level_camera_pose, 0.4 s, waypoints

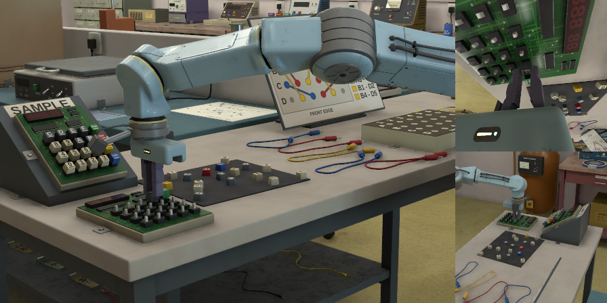R -139 350 1254, 0 100 -1, -67 1 74, 15. Camera 1259, 0 23 97, 100 2 0
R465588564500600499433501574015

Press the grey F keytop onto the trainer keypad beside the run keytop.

R465587564499600499433500575000
